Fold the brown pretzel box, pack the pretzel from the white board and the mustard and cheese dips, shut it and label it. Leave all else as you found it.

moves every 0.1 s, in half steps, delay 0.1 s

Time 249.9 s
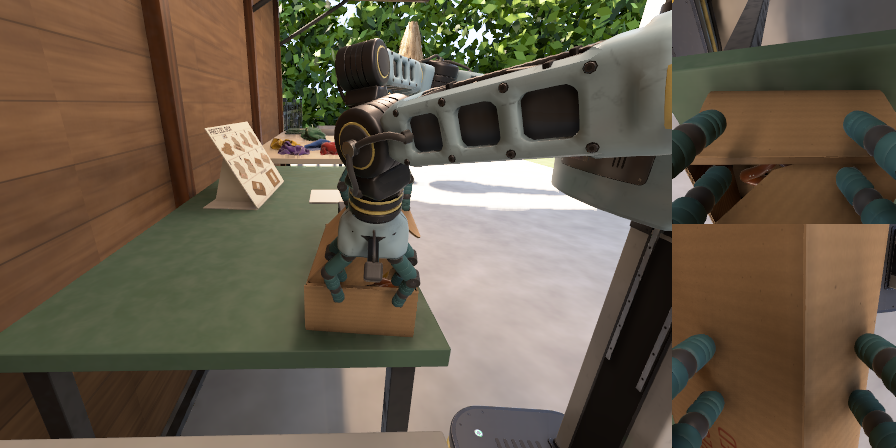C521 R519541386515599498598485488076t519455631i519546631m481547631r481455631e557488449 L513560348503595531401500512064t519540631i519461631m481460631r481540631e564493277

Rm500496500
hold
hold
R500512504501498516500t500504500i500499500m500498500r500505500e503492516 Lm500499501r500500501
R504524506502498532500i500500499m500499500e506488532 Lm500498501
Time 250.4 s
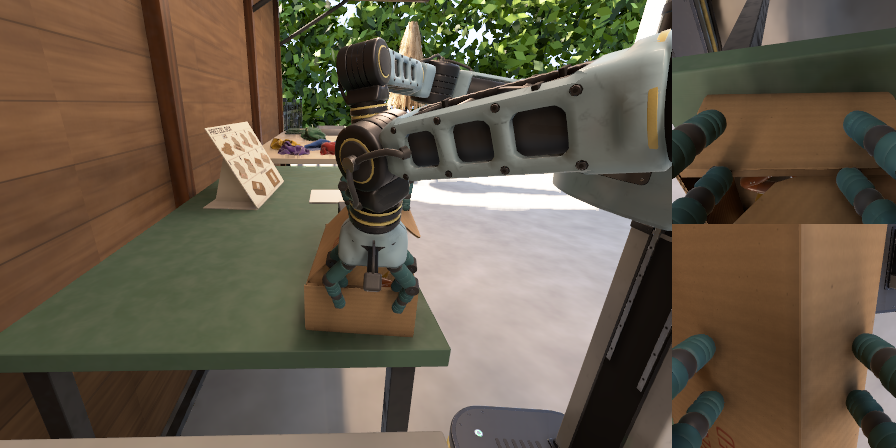C521 R519541386515599499598485488075t519455631i519545631m481545631r481455631e557489449 L513563349503595532401499512064t519540631i519461631m481461631r481540630e563494278

R508528505503498538500t500504500m500499500e509484537
R510526503503498536500t500504500m500499500r500505500
R510524503502498532500t500504500i500499501
R508524501503498534500t500505500i500489501m500490501r500508500
R510526501505498536500i500488501m500489501r500508500 Lr500500501
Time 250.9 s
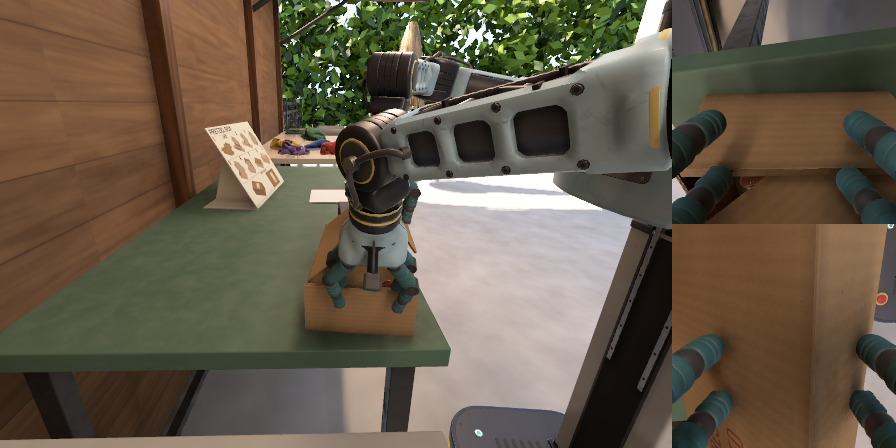C521 R520545387494600501599506489071t519460631i519547630m481547631r481461631e558486454 L513563349503595532401499512064t519540631i519461631m481461631r481540631e563494278

R510528501505500536500r500506499
R510528501505500534500
R512528501502500532500 L502512502m500497500
R512528501502498528500 Lm500497501
R512528501502500528500
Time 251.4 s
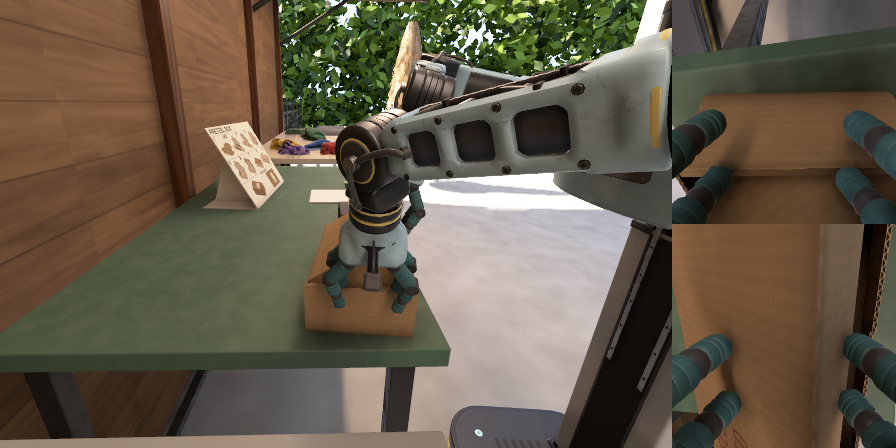C521 R522550387470595503595530490059t519464631i519539631m481540632r481466631e559485457 L513563349503595532401499512064t519540631i519461631m481461631r481540631e563494278

R510530501504500526500 L502512502496500498500r500501501
R510528501504500526500
R508528501504500524500
R508524501501500520500t500499500i500499500m500499500r500500501e497500490 Lm500497500
R504518502501500514500t500498500i500501500m500501500r500498501e499494492
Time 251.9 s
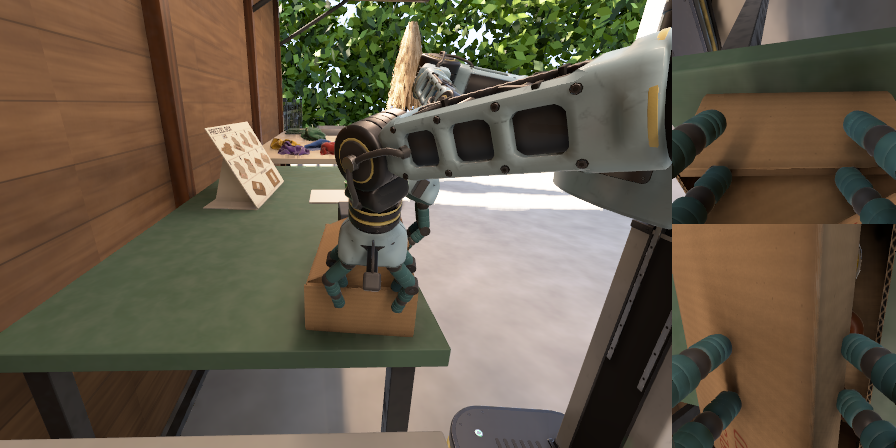C521 R524555386455589505589545491059t519464631i519539631m481539632r481466630e559485456 L513563349503595532401499512064t519540631i519461631m481460631r481539631e563494278

Rt500497500i500502500m500502500r500498501e500496496
Rm500502500r500498500
Rt500502500i500495500m500496500r500504500 Lr500502500
Rm500494500r500505499
hold
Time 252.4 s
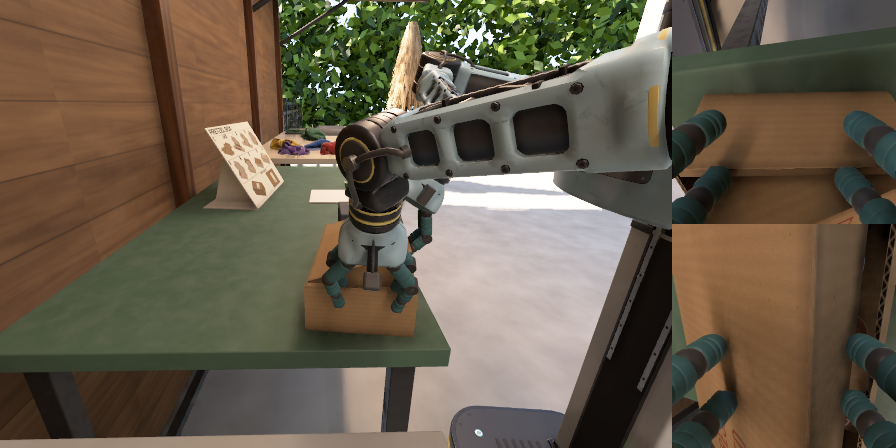C521 R525557386450586505586550491064t519461631i519541631m481542631r481464631e559484455 L513563349503595532401499512064t519540631i519461631m481460631r481539631e563494278

hold
Ri500495500 Lr500503501
R500500502 L500500502500500500500
Rm500496500
hold
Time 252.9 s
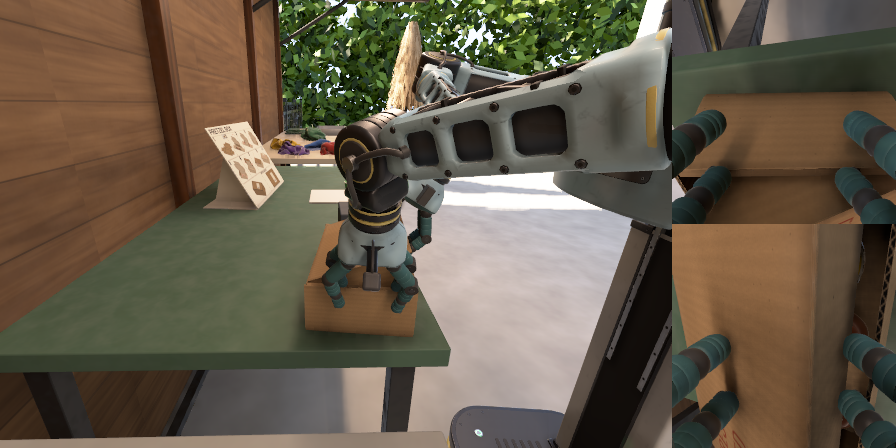C521 R524557386450586505586550491060t519463631i519540631m481540631r481465631e559484455 L513563349503595532401499512064t519540631i519461631m481460631r481539631e563494278

hold
hold
L504508502496500498500m500501500r500503500
R500502500 L504514502r500503500
R500502500500498500500 L504516502494500498500m500502500
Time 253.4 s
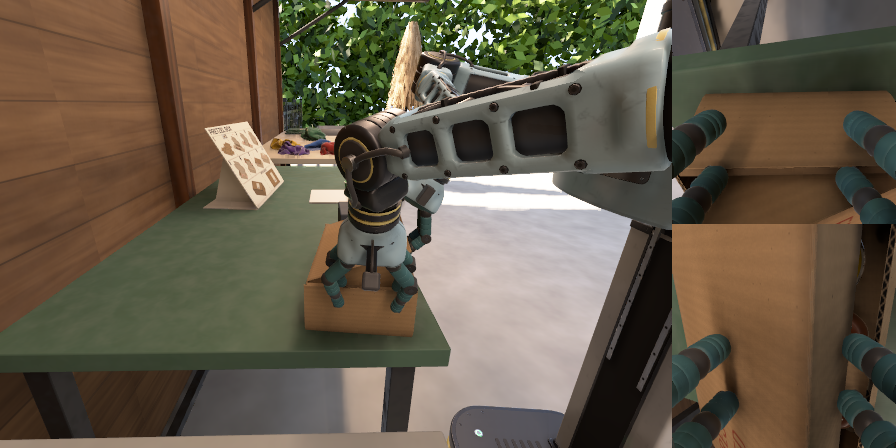C521 R524557386450586506586550491060t519463631i519539631m481540631r481465631e559484455 L513563349503595532401499512064t519540631i519461631m481458631r481540631e563494278

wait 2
Ri500497500m500497500 Lm500501500
Rm500498500r500504500 Lm500502500
Lr500501501
R500502502500500498500i500498500m500499500r500503500 Lt500494500i500506500m500507500r500495500
R500500502499498486500t500501500i500499500r500501500 Lt500488500i500512500m500513500r500488500
R500496504496498472500t500499500i500501500m500501500r500499500 Lt500488500i500512500
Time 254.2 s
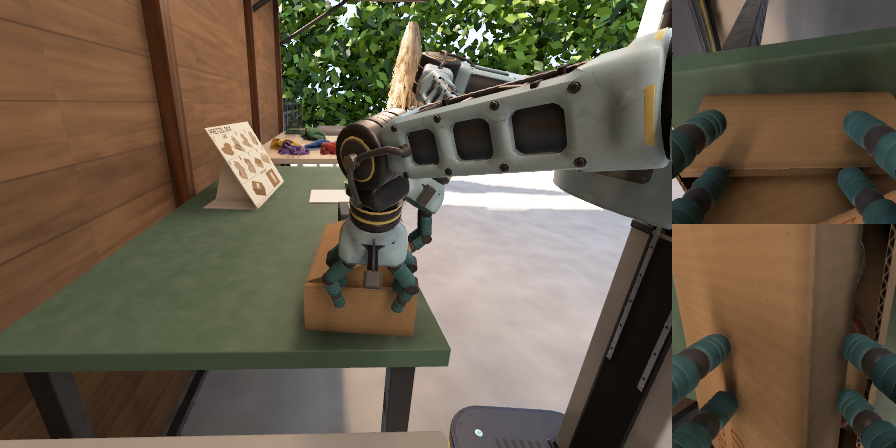C521 R525557386450587505586550491060t519463631i519539631m481540631r481464631e559484456 L513563349503595531401499512059t519538631i519462631m481459630r481541631e563494278

R502492504495498462500t500497500i500503500m500503500r500497500 Lt500488500i500512500m500513501r500487501
R504492502495498458500t500495500i500504500m500505500r500496500 L502510500t500495500i500505500m500513500
R508496501495498460500t500487500i500511500m500511500r500487500 L502488496498498498500t500495500i500505500r500488500
R510502501495500466500t500487500i500509500r500486500 L501464490496494498500t500497500i500504500m500512500r500488500
R514506501496500472500t500488499i500505500m500505500r500486500 L507436485496484496500t500497500m500506500r500488500
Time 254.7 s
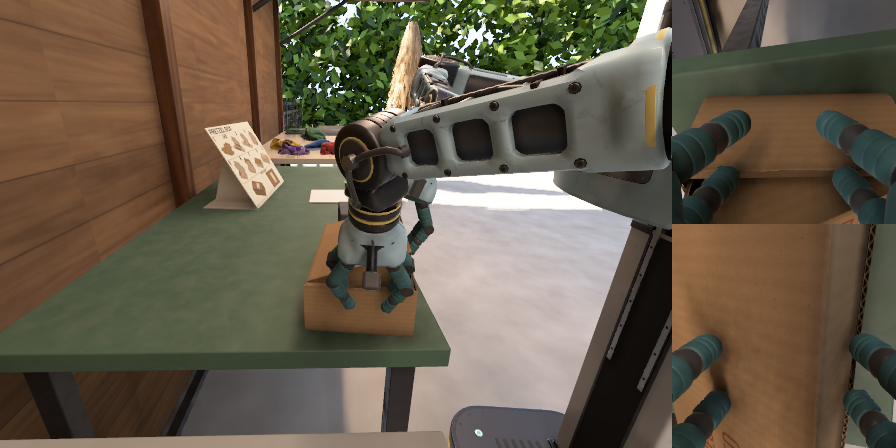C521 R526556387470595503595530492072t519457631i519545631m481546632r481458631e559486458 L513563348503595531401499512035t519525631i519474631m481468631r481536631e563494278

R518508499498500476500 L518416479494472496500m500505500r500495500e523466480
R520514499499500480500t500498500i500498500r500501501 L536418477491452493500m500504500r500495500e534460471
R518522501499500482500t500508502i500491501m500492501r500514502 L552428474487432491500t500498499i500503499r500497499e540460469
R516524501499500484500t500511502i500491501m500491501r500517502 L564436475485418487500t500494499i500509498m500507498r500492498e542464469
R512524501499500486500t500511501i500491501m500491501r500517501 L570440475485412487500t500500501i500501500m500501500r500497500e542470471
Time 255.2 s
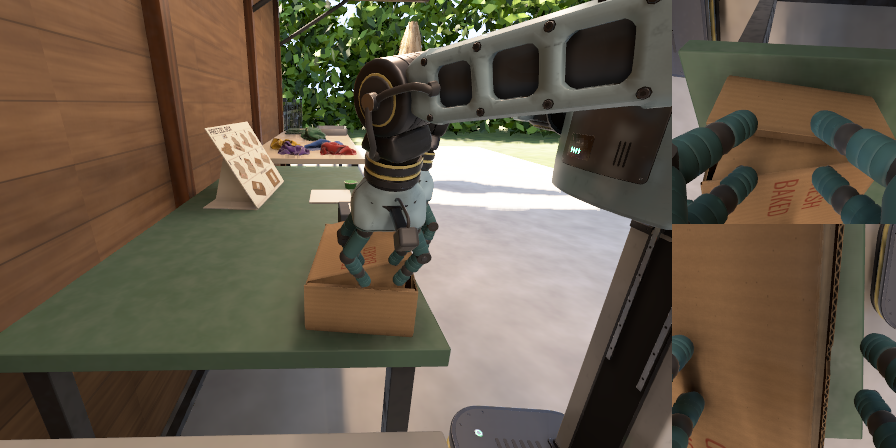C521 R528558386485599501598515491089t519444631i519549631m481550632r481445631e559489458 L517549344499596527401502489028t519522631i519478631m481477631r481525631e568488273

R510522501499500488500t500508500i500492500m500492500r500514500 L572442475485410487500t500502501i500498501e540474473
R508522501499500490500t500508500i500492500m500491500r500512500 L572444475485410487500r500501501e537474479
R504520502t500507500i500492499m500491499r500511500 L572442475485410485500
R502518502t500509499i500490498m500490498r500515498 L572444475485410485500
Rt500504499i500495499m500496499r500508499 L570444475483408485500
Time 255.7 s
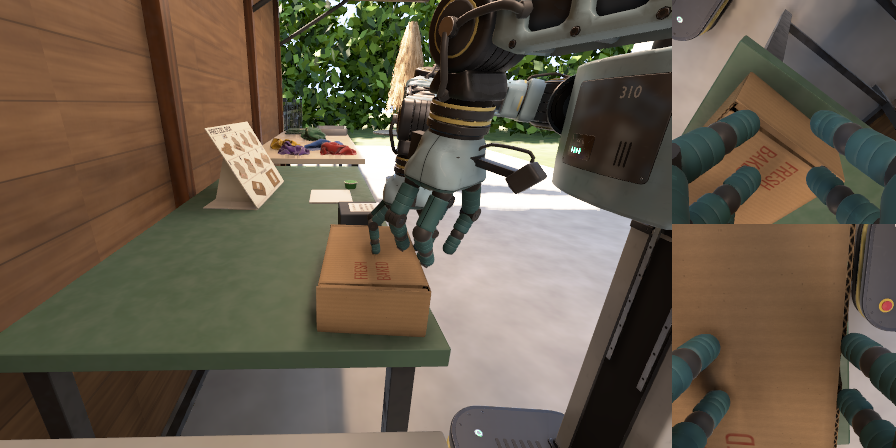C521 R530561386492600500599508491064t519458632i519538632m481539632r481460632e558491457 L530538339494599516425506434028t519522631i519479631m481478631r481522631e577482268

R500510502t500497500i500503500m500502500r500499500 L568444475483408485500
R500482502t500494501i500506501m500505501r500494501 L568444475483408485500e522472496
R497452508500498500500t500504500i500495500m500495500r500506500 L566446477485414487500e522474496
R489434537499496514500i500494500m500495500r500506500 L551460484487436489500e514478499
R481430574498494530500t500493499i500510499m500509499r500489499
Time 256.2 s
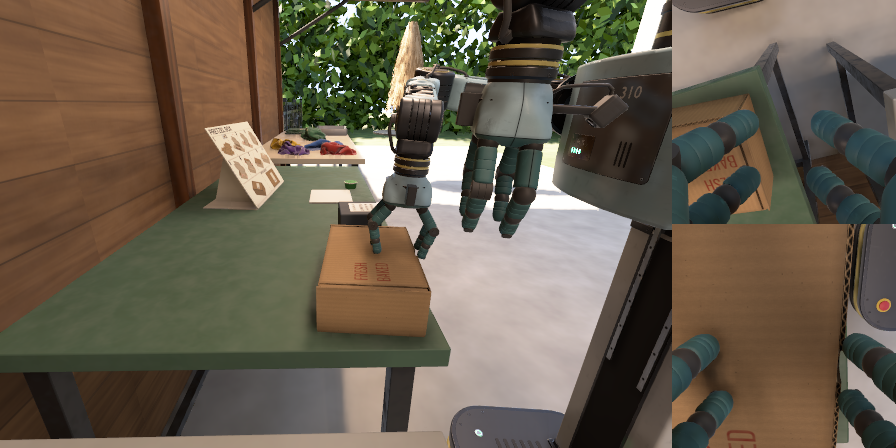C521 R530560386493600500599507491067t519457632i519540632m481541632r481461631e558491457 L543527334497600503477502403028t519522631i519478631m481478631r481522631e582478266

R470444611497490546500r500485500e557462614 L516490497496484496500
R462460633496488554500e574476629 L506496502
R458470641496488558500e591494638
R459474643495488561500e609510638
R459474645497488562500i500501500
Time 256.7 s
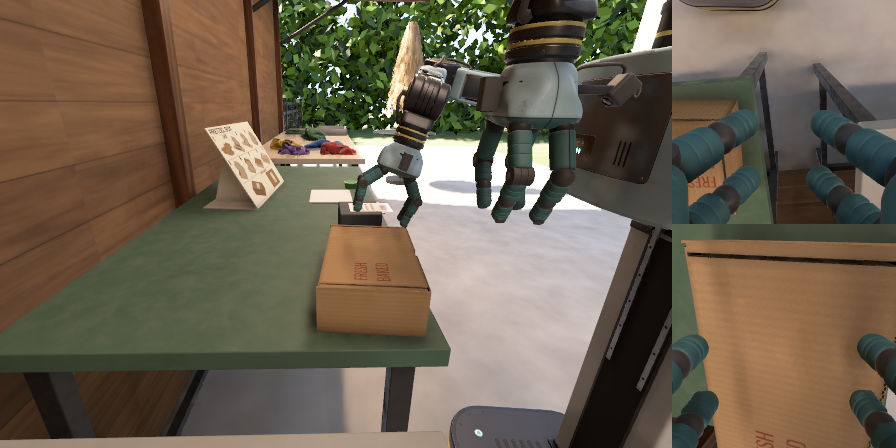C521 R523549406465594497594535496082t519451631i519549631m481548631r481451631e569485478 L547524332500600499493499400028t519522631i519478631m481478631r481522631e583476266

R459474645497486562500m500501500
R457474646497486562500
R460476639497488560500
R472484602497492544500
R486492559
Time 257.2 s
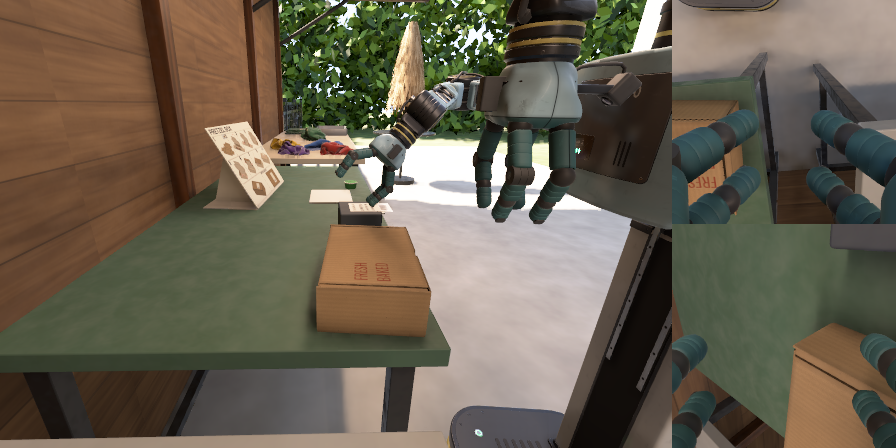C521 R513543434430571488571570502083t519450631i519550631m481550631r481450631e595492501 L547524332500600499493499400028t519522631i519478631m481478631r481522631e583477266

R496496524
hold
L502500498
hold
B499500499
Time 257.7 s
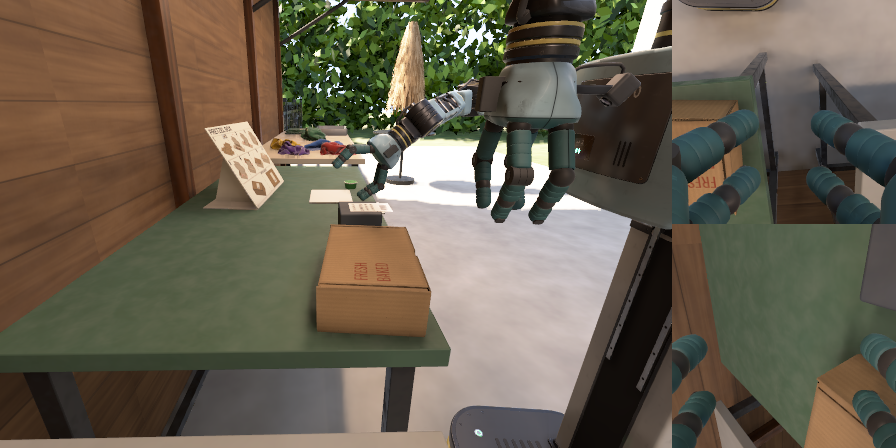C521 R510542442423563487563578503083t519450631i519550631m481550631r481450631e604495505 L547524332500600499493499400028t519522631i519478631m481478631r481522631e583476266

B494500489
B484500472
B474501456
B468502447
B468502447
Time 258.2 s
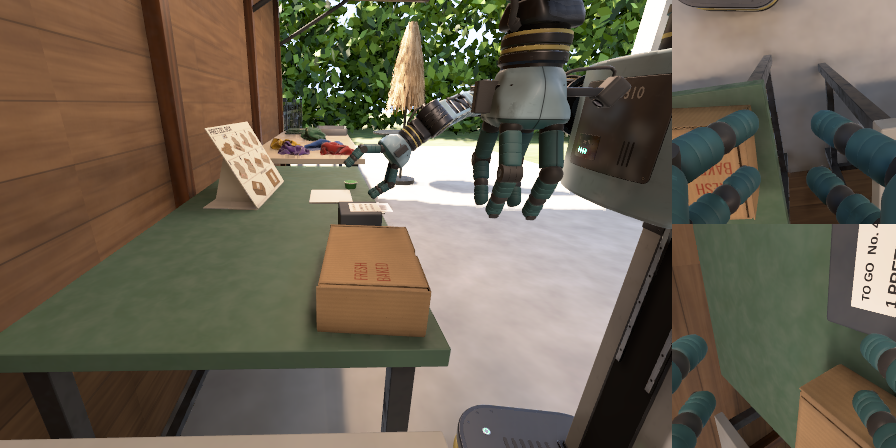C521 R525542453422563494563577497083t519450631i519550631m481550631r481450631e629495507 L551524340500600499483499401028t519522631i519478631m481478631r481522631e580477271

B474501455
B484500472
hold
hold
hold
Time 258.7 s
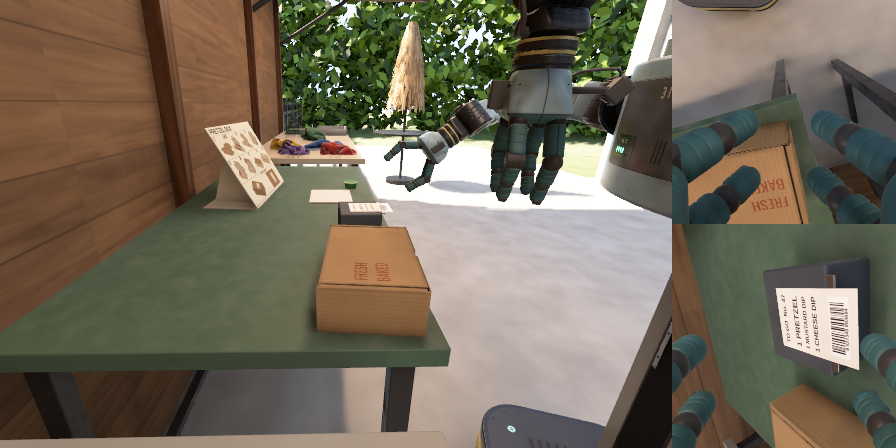C521 R544542464422563503562578490083t519450631i519550631m481550631r481450631e647495506 L557524349500600499472499404028t519522631i519478631m481478631r481522631e578476276

hold
hold
hold
hold
hold
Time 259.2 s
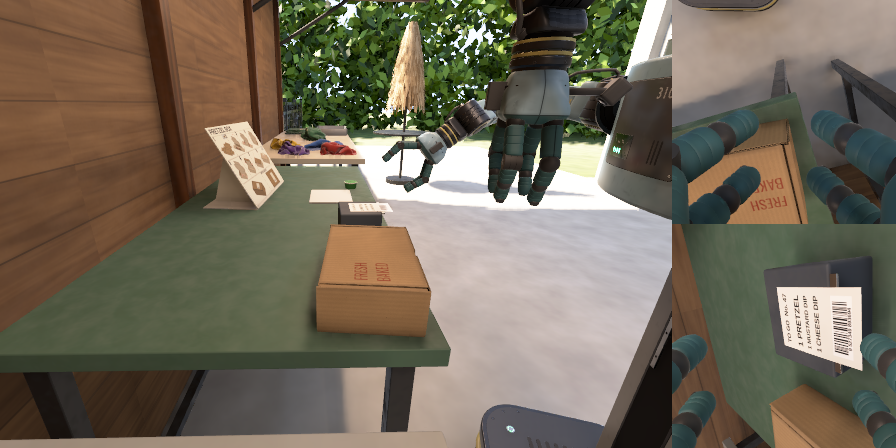C521 R543542463422563503562578490083t519450631i519550631m481550631r481450631e647495506 L557524349500600499473499404028t519522631i519478631m481478631r481522631e578476276

R516528499503496518500t500510500i500490500m500490500r500509500
R535554498507494538500t500513500i500487500m500488500r500511500
R551574496507490552500t500513500i500487500m500488500r500511500
R554580493508488556500t500512500i500488500m500488500r500511500
R545580491506488550500t500512500i500488500m500488500r500512500
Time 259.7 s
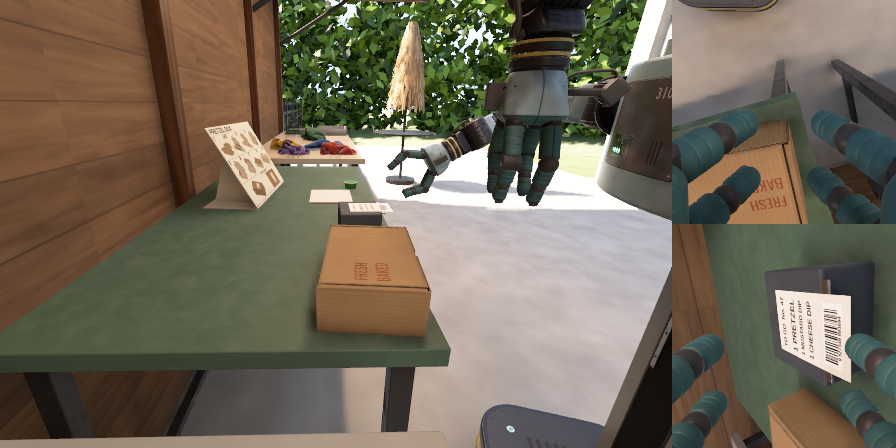C521 R546548464414550503550586493062t519462631i519540631m481540631r481459631e653500507 L557524349500600499473499404028t519522631i519478631m481478631r481522631e578476276

R533578491506488544500t500512500i500488500m500488500r500512500
R520574490505488538500t500510500i500488500m500488500r500512500
R510566493503490532500t500505500i500495500m500495500r500506500
R506546492502492522500t500503500i500495500m500495500r500506500
Rt500502500i500497499m500496499r500504499
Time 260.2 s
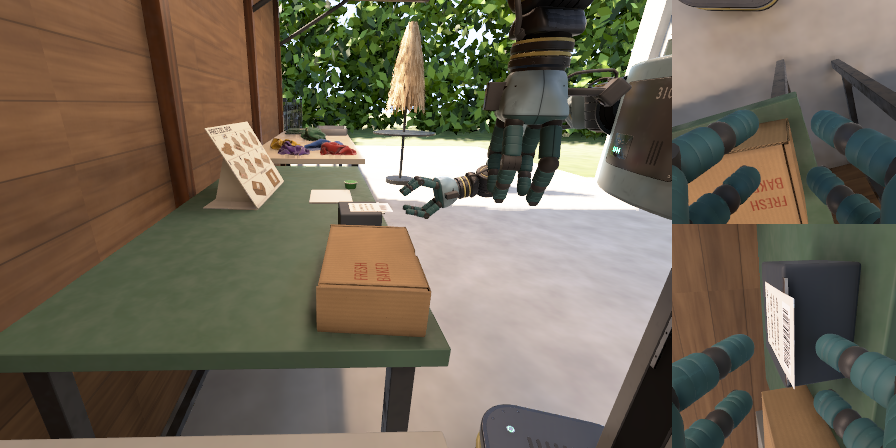C521 R551563463403523499523597500031t519477631i519524631m481525631r481474631e653508506 L557524349500600499473499404028t519522631i519478631m481478631r481522631e578476276

Rt500507498i500490497m500489497r500511497
Rt500502500i500496499m500496499r500505499
Rt500499501i500501501m500501501r500500501
Rr500497501
hold
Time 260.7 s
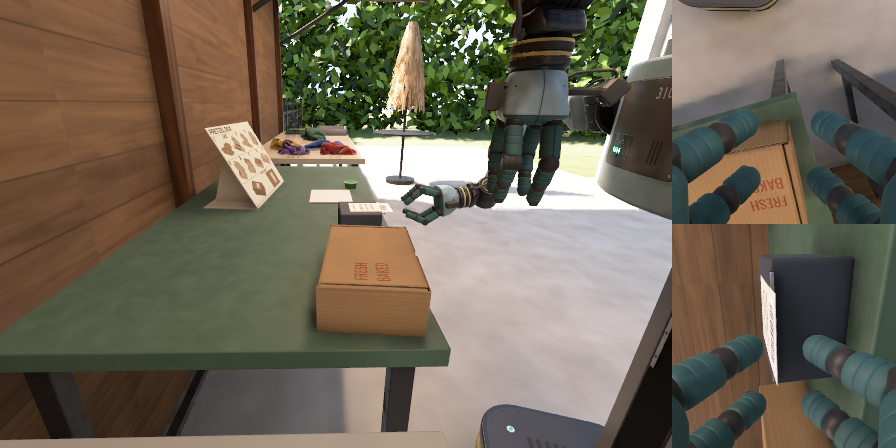C521 R552566462402518497518598501022t519480631i519519630m481519630r481481630e651511506 L557524349500600499473499404028t519522631i519478631m481478631r481522631e578476276

Rt500499500
hold
R501498498
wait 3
R477500498
R452500499
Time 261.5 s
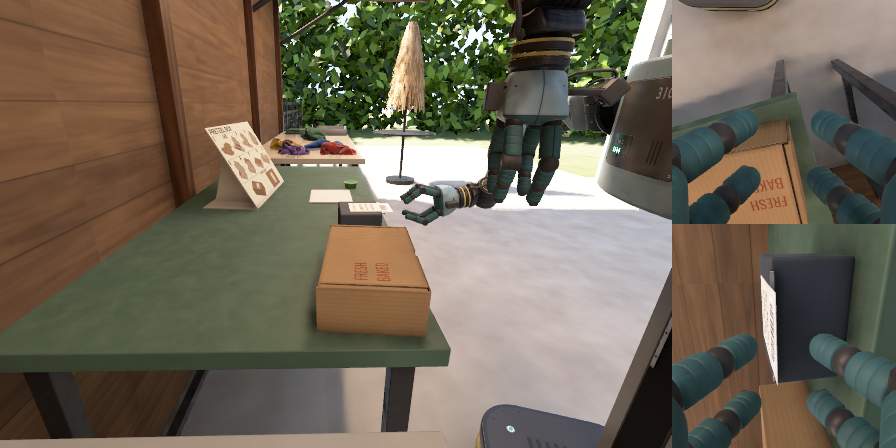C521 R551566462402518497518598501028t519478631i519522631m481522631r481478631e651511506 L557524349500600499473499404028t519522631i519478631m481478631r481522631e578476276

R435500498e440506492
R434500496
R453498497
hold
hold
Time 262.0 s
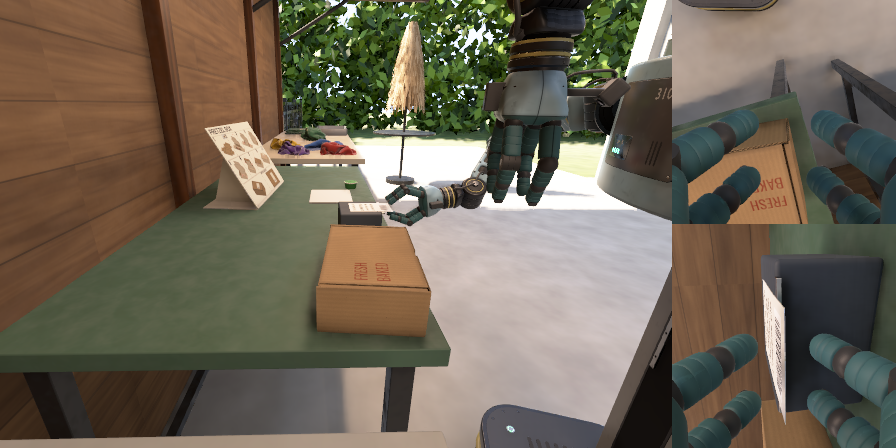C521 R540566462402518496518598501028t519478631i519522631m481522631r481478631e642512504 L556524349500600499473499404028t519522631i519478631m481478631r481522631e578477276

hold
hold
hold
Rt500506500i500495500m500494500r500505500
hold
Ri500495500
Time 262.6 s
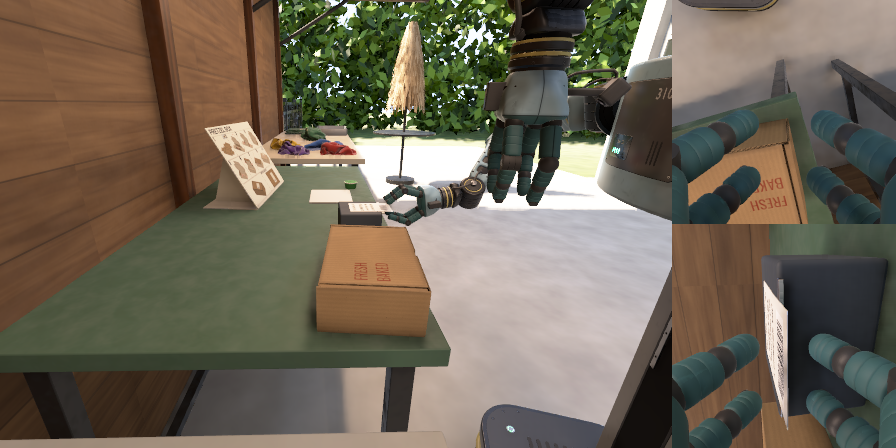C521 R540566462402518497518598501024t519481631i519520631m481520631r481480631e641512504 L557524349500600499473499404028t519522631i519478631m481478631r481522631e578477276

Rt500506500i500495500m500494500r500505500
Rt500506500i500495500m500494500r500505500
Rt500506500i500495500m500494500
Rt500506500i500495500m500494500r500505500
Rt500506500i500495500m500494500r500505500
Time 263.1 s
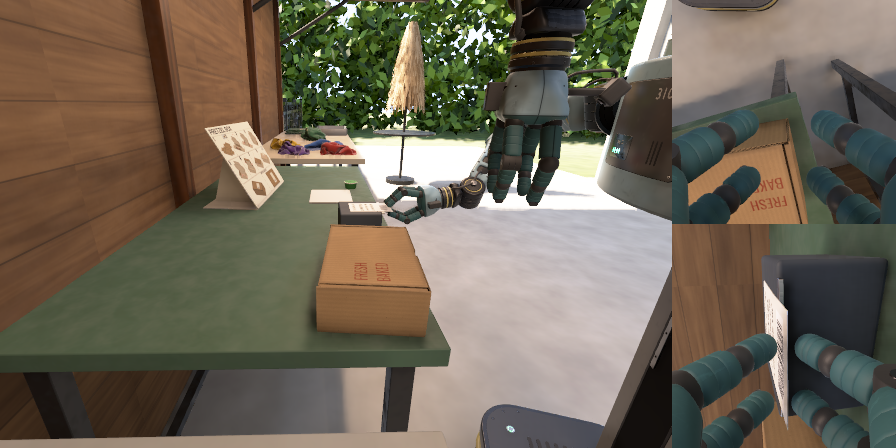C521 R540566462402518497518598501008t519489631i519513631m481512631r481487631e641512504 L557524349500600499473499404028t519522631i519478631m481478631r481522631e578477276

Rt500506500i500495500m500494500
Ri500495500m500495500r500505500
Rt500501500i500495500r500505500
Rt500503499i500498499m500498499r500501500
Rt500513493i500484491m500483490r500515492
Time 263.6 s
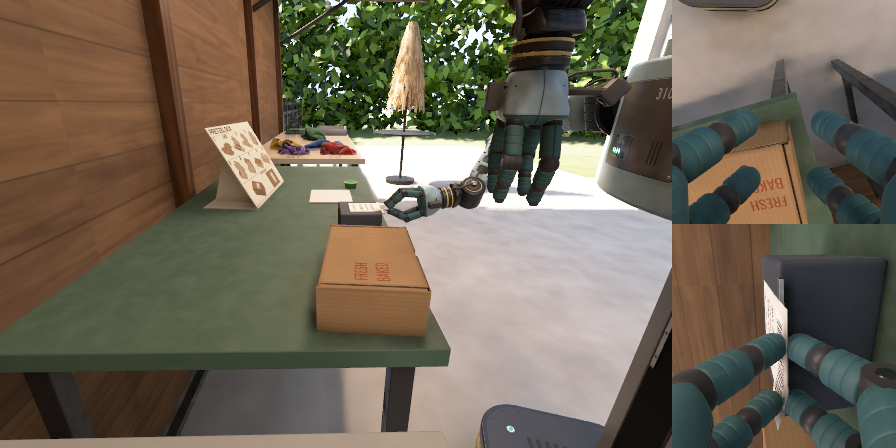C521 R540566462402518497518598501000t519494632i519508632m481507632r481492632e641512504 L557524349500600499473499404028t519522631i519478631m481478631r481522631e578477276

Rt500522486i500471480m500469478r500528481
Rt500528481i500463471m500462469r500536472
hold
Rt500526482r500533474
Rr500533475
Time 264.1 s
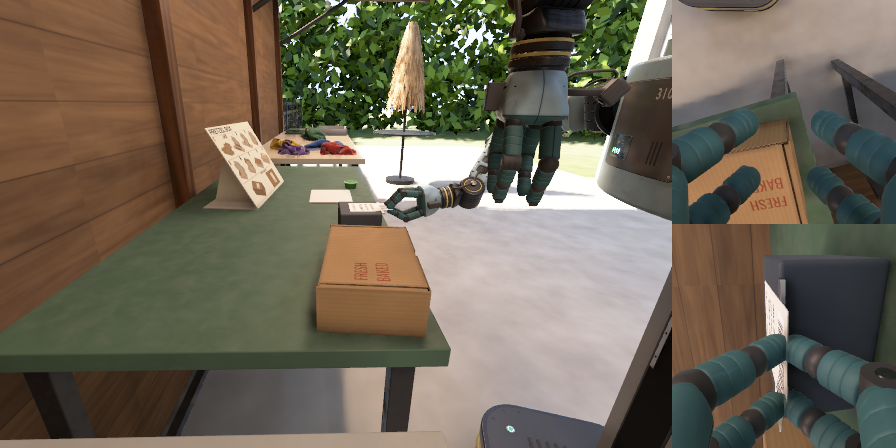C521 R540566462402518497518598501000t519496630i519506630m481505631r481494630e641512504 L557524349500600499473499404028t519522631i519478631m481478631r481522631e578477276

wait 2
R508486500 L502496499t500497499i500504499m500503500r500496499
R513470501 L502494499t500491497i500514495m500512496r500487496
R523440500 Lt500496499i500505499m500504499r500495499
R529414498 L504494499t500491497i500514495m500513495r500486495
R527402480500502500500 Lt500500501i500501500m500502500r500499500
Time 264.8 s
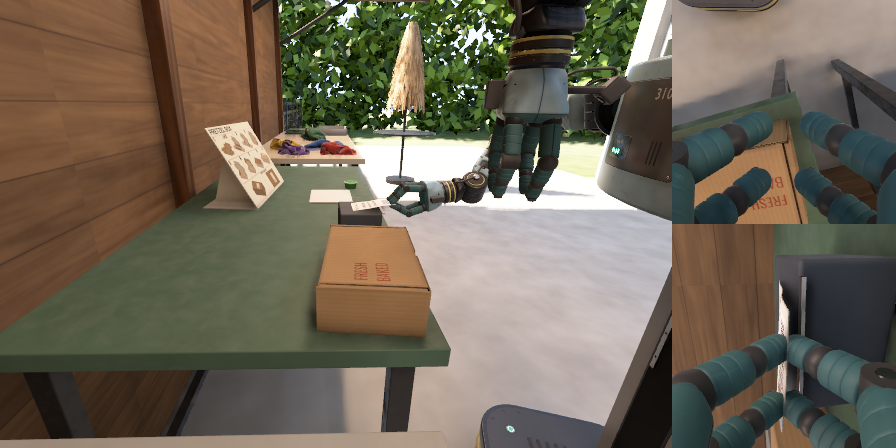C521 R542561462402518497518598501000t519497630i519506630m481504630r481494630e644510505 L557524349500600499473499404014t519516630i519486629m481485629r481514629e578476276

R520406453499502498500 Lt500502501i500495502m500496502r500505502
R505430417498502494500 Lt500505502
R491458390500504492500e407494487
R481478370501504489500t499525484
R477488361501504489500
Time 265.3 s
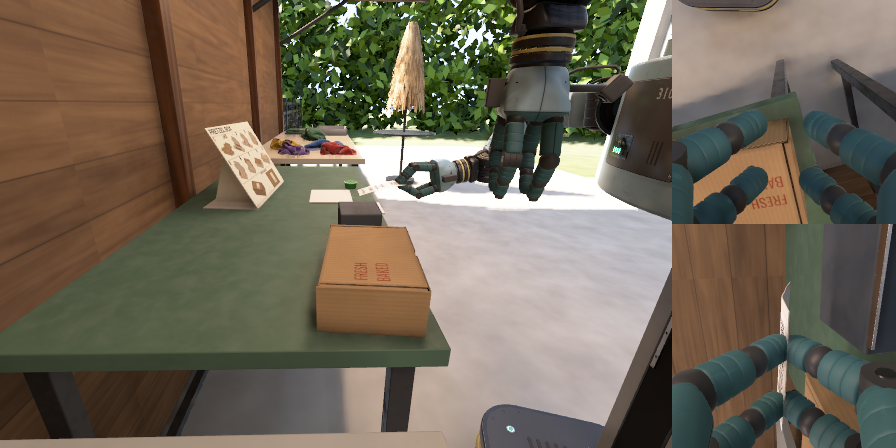C521 R543546449402521499521598500000t519497630i519506630m481504630r481494630e644506506 L557523349500600499473499404019t519518631i519483631m481482631r481518631e578476276

R476492359501506487500
R478492359501506487500
R478492359501506487500e356516404
R477492357501504487500e366512391
R475492357499504490500
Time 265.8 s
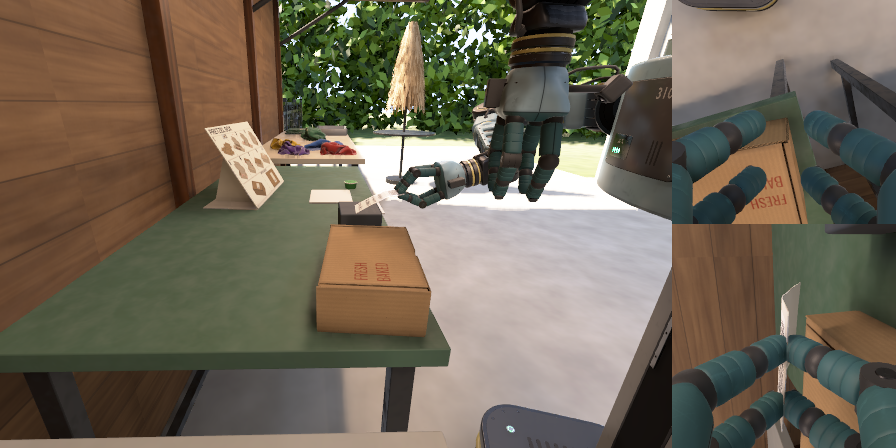C521 R538545422404529503529596499000t519497630i519506630m481504630r481494630e614509493 L557523349500600499473499404020t519518631i519482631m481482631r481518631e578476276

R476492359499504490500
R478490359499506488500
R480490366499506488500
R486492402
R494494443
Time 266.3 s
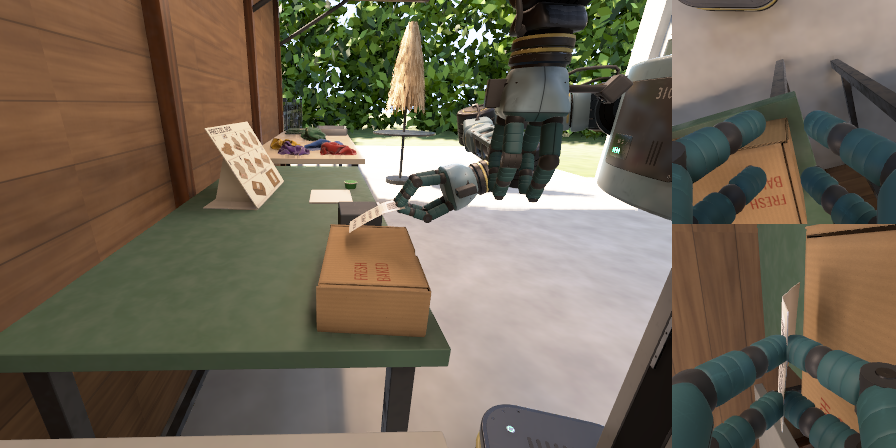C521 R532544393407537507537593497000t519497630i519506630m481504630r481494630e592512464 L556523348500600499473499404020t519518631i519482631m481482631r481518631e578476276

hold
R503498495500498500500
hold
hold
R497518503501500496500 L469510515500526500500
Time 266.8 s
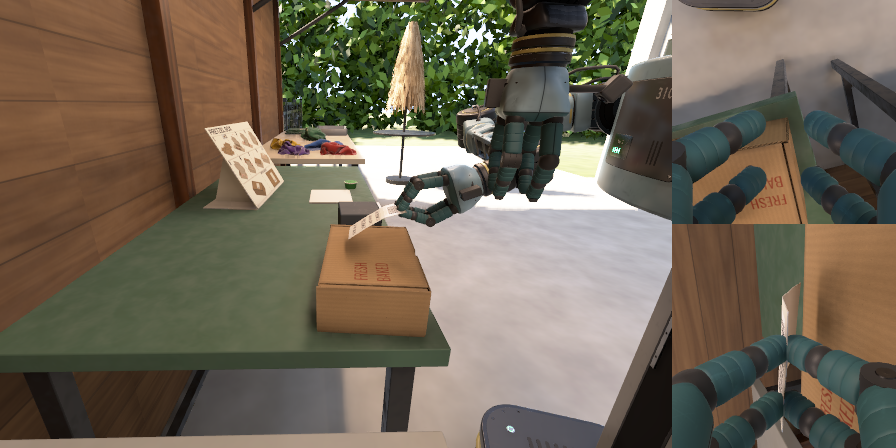C521 R532544390408538506538593497000t519497630i519506630m481504630r481494630e591513462 L557523349500600499473499404020t519518631i519482631m481482631r481518631e578476276

R493536506500500492500 L436522531500554500500
R492546507499500488500 L409532545499576502500
R495542506499500488500 L396536551499584502500e449496561
R499536504499500488500 L394536549499588504500
R502530501499500488500 L394536549501588504500
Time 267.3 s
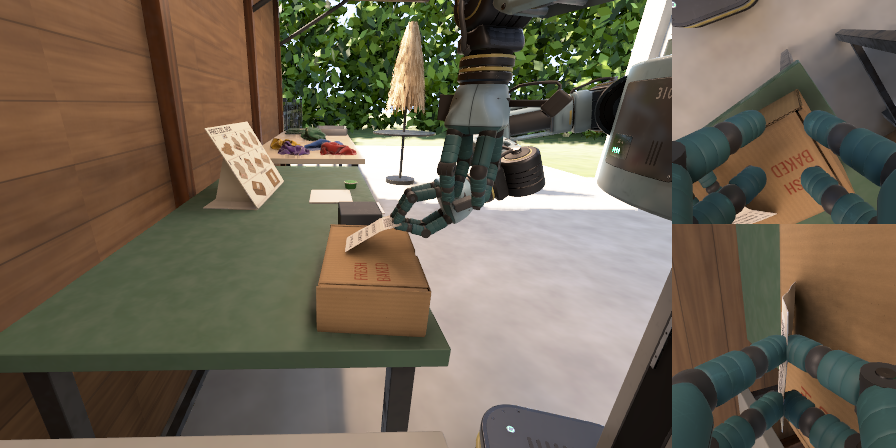C521 R530550391410543507543590497000t519497630i519506630m481504630r481494630e591515462 L542528355500600499438499421020t519518631i519482631m481482631r481518631e571476283

R502528501499500488500 L393536548501590504500
R502526501499500488500 L394536549501590504500
R502518501 L392536550501590504500e456518579
R502510501 L395538553501588504500e458520587
L408546570501578504500
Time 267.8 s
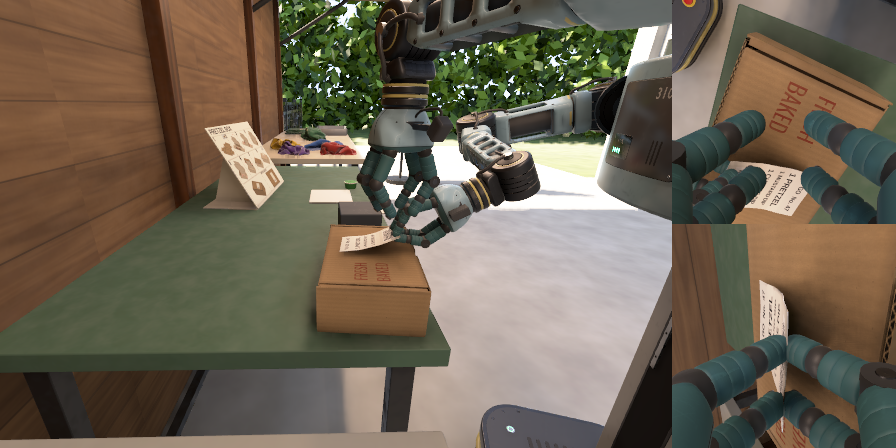C521 R531556391413550506550587497000t519497630i519506630m481504630r481494630e592517462 L518536365500600500403500476020t519518631i519482631m481482631r481518631e560479301

L428556589500566506500
L457564610500544506500
L485570621501526504500
L505574611
L514576592e492536581
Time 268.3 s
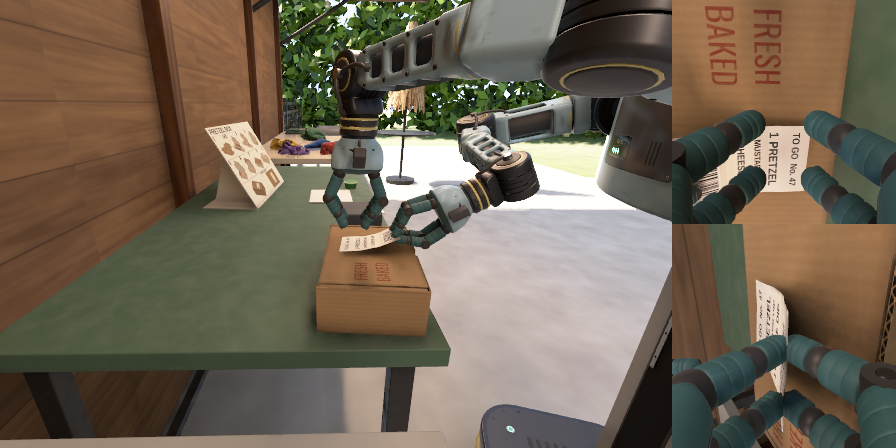C521 R531556391414550506550587497000t519497630i519506630m481504630r481494630e592517462 L509547383499600500400499506020t519518631i519482631m481482631r481518631e555484318

L515574560
L511568532
L508554514
L506540505
hold
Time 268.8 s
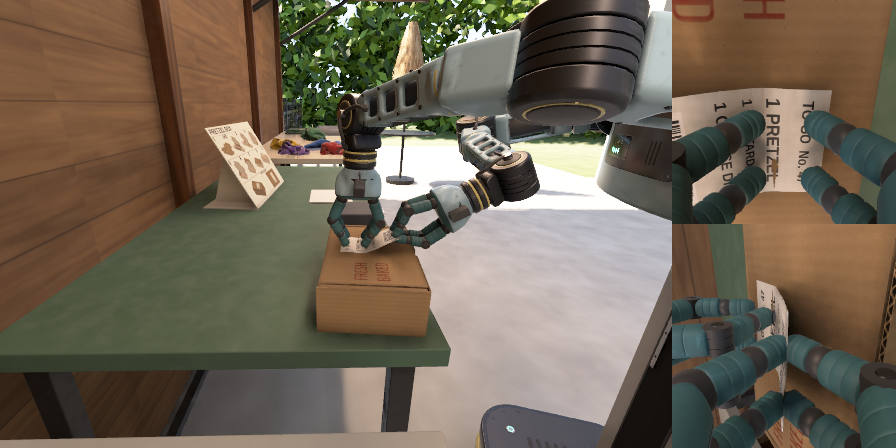C521 R531556391414550506550587497000t519496630i519506630m481504630r481494630e592517462 L511560392498600500400498507019t519518631i519483630m481482631r481518631e553491329

R502498499 Li500498501
L502512499i500496501
Li500495502m500496502
Li500494502
Li500493503m500495503
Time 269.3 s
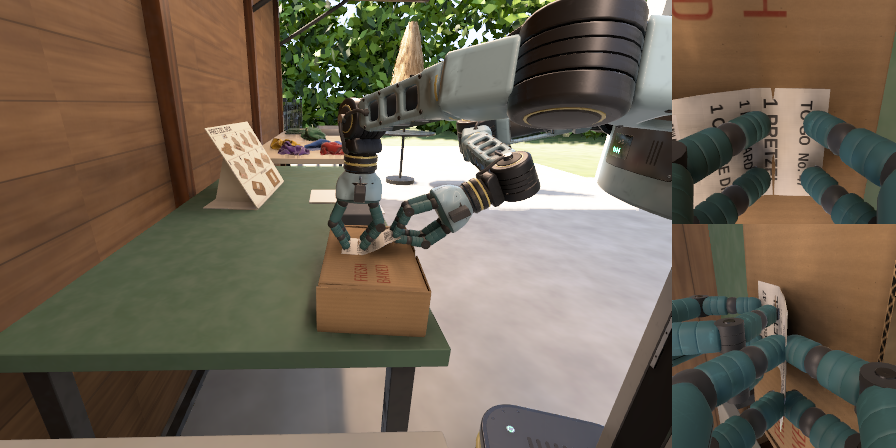C521 R531556391414550506550587497000t519496630i519506630m481504630r481494630e592517461 L511561392498600501400498507017t519518631i519485629m481484630r481518631e553492329

Rt500519489i500472481m500470479r500526483 Lt500501501
Rt500507497i500489495m500489495r500510496 Li500492503m500494503
Rt500499500i500501500m500501500r500499500 Li500492503m500493503
Rt500497500i500503500m500503500r500497500 Li500491503
Rt500495500i500505500m500505500r500495500 Li500491503m500492502
Rt500490500i500509500m500509500r500490500 Li500491503m500492502
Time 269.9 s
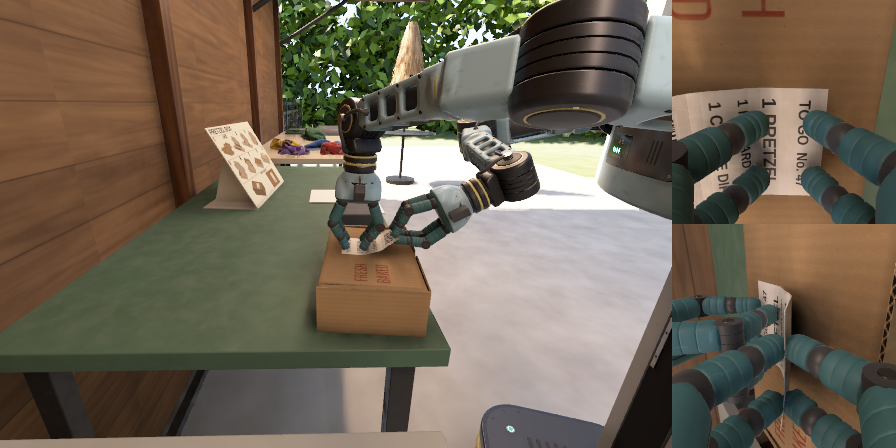C521 R531556391414550506550587497000t519494631i519508631m481507631r481492630e592517461 L511561392498600501400498507018t519518631i519484630m481484631r481518631e553492329

Ri500509500m500509499r500494501 Li500490503
Rt500495500i500506500m500508498 Lm500492502
Ri500500501 Li500490503
Ri500498500 Lm500492502
Ri500497500m500499499 Lt499502500i500491502
